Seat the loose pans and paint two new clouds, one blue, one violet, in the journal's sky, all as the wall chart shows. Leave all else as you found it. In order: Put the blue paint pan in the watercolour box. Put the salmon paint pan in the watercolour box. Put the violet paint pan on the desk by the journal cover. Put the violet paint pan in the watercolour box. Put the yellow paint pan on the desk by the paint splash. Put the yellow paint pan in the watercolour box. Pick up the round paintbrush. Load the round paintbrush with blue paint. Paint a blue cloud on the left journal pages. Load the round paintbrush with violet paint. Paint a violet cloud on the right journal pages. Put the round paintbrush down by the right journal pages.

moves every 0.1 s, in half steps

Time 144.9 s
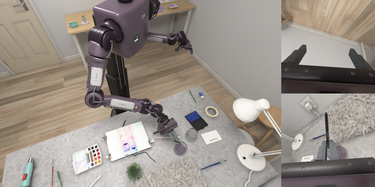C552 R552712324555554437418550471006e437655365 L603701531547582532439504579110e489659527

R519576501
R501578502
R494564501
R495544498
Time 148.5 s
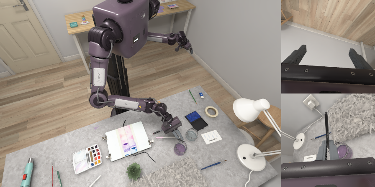C552 R558708327556555437418550471006e442656365 L602701531547582532439504579110e488659527

R566490562
R567500564
R558508557
R547512549
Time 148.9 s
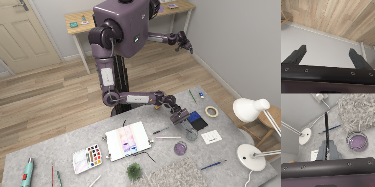C552 R573708340556554437418550471006e457660371 L603702531547582532439504579110e488659527

R533512536
R521512523
R510508510
hold
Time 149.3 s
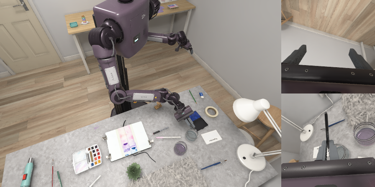C552 R578711346555554437418550471006e464661375 L603702531547582532439504579110e488659527

hold
hold
hold
hold
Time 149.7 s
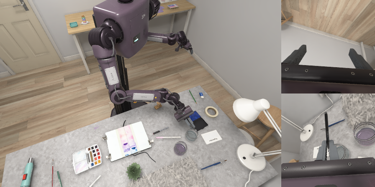C552 R578711346556554437418550471006e464661374 L603701531547582532439504579110e488659527

R497498499
hold
hold
R496512500
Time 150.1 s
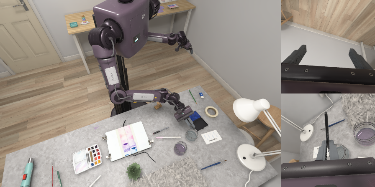C552 R578711346556554437418550471006e464661374 L603702531547582532439504579110e488659527

R495526498
R497540499
R497554499
R496560497
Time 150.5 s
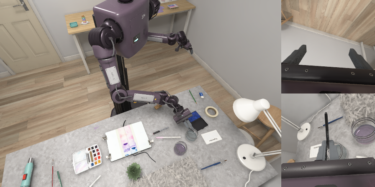C552 R578720346556554437418550471006e465662377 L603701531547582532439504579110e488659527

R497556499
R497544499
R498528496
R499514482
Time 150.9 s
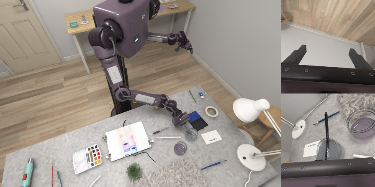C552 R578730345556554437418550471006e469662380 L603702531547582532439504579110e488659527

R498502476
R489498508
R481498544
R497498529
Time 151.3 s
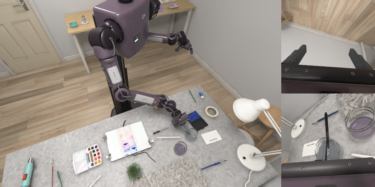C552 R577731347556555437418550471006e467663381 L603701531547582532439504579110e488659527

R519498492
R515500465
R496500463
R481498506
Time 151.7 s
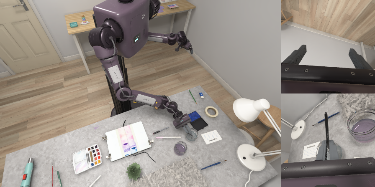C552 R579731342556554437418550471006e470662380 L603702531547582532439504579110e488659527

R476498545
R496498530
R520498491
R518498465
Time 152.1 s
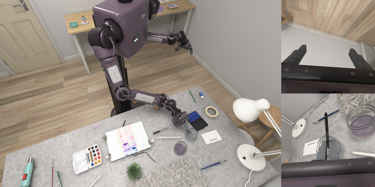C552 R579731347556554437418550471006e470662381 L602701532547582532439504579110e488659527

R498500462
R480500504
R475498546e481512519
R497496531
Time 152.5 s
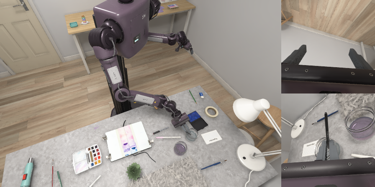C552 R577731347556555437418550471006e467663381 L603701531547582532439504579110e488659527

R520496491
R517498464
R497502465
R480500504
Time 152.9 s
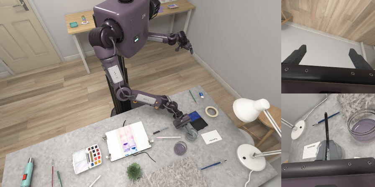C552 R579731342555554437418550471006e470662380 L603702531547582532439504579110e489659527

R474498544
R489496526
R509494491
R513484482
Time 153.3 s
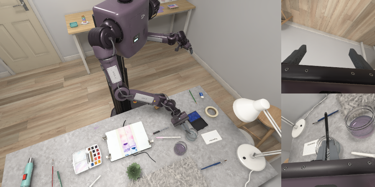C552 R577730346556554437419550471006e468663381 L602701532547582532439504579110e488659527

R504472491
R496450497
R494430501
R496424500
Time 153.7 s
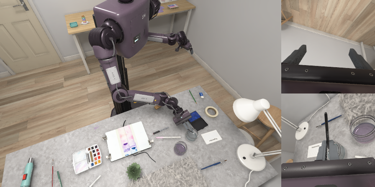C552 R578720345556555437418550471006e465662377 L603702531547582532439504579110e488659527

R497428499
R499442498
R499462498
R500480500
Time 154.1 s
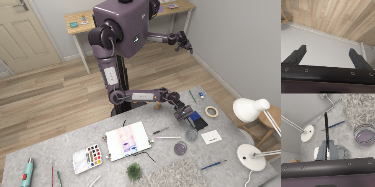C552 R578708345556555437418550471006e462661374 L603702531547582532439504579110e488659527

hold
hold
hold
R481498494504502500500
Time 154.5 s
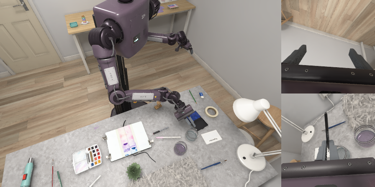C552 R578707345556554437418550471006e463661373 L603701531547582532439504579110e488659527

R463498486511506499500
R442500477516508496500
R424502473522510495500
R412502468528512496500
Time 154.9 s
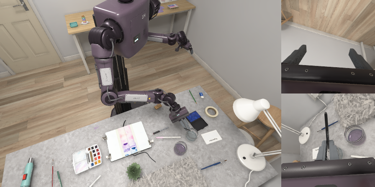C552 R566707341553561441418555482006e450661372 L603702531547582532439504579110e488659527

R406504465531512494500
R408506465533512494500e412500539
R410508469532514496500e429504554
R410510469532514496500
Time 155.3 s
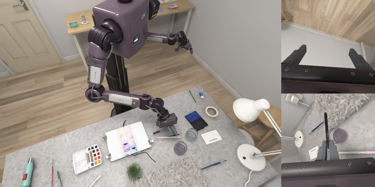C552 R546708333550572452420559505006e431661379 L602701531547582532439504579110e488659527

R412510468531514494500
R410512469531514494500
R410512469532514496500
R410514472532514496500
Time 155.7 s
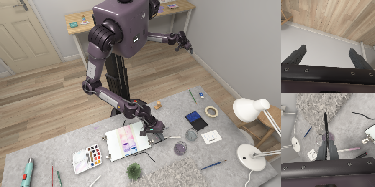C552 R527711326549580465424559528006e424662392 L602701531547582532439504579110e489659527

R409516474532512496500
R411516478534512495500e517508502
R415516478534514495500
R418522479534514495500
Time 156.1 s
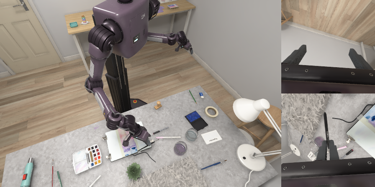C552 R507715321549585481430552550006e426663395 L603701531547582532439504579110e489659527

R422524478532512496500
R427528483532512496500e479480452
R431532485531514494500e463468445
R433536489531514494500e461464441
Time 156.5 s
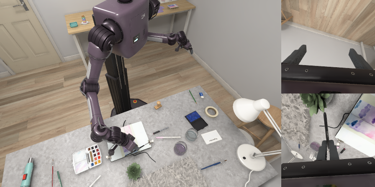C552 R490722317551586497438539568006e422659385 L602701531547582532439504579110e489659527

R436538491532512496500e468462440
R439540492532512496500e478462439
R442542493531514494500e489462438
R444542497531514494500e501462436
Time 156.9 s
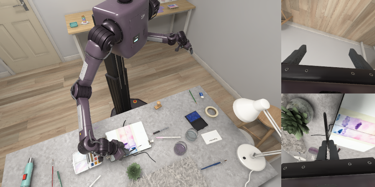C552 R477731315555582513447522582006e416651371 L602701531547582532439504579110e489659527

R446540497529514495500e517464431
R461532499521510498500e526474443
R478524501513506500500e526484461
R487522505509504500500e530490468
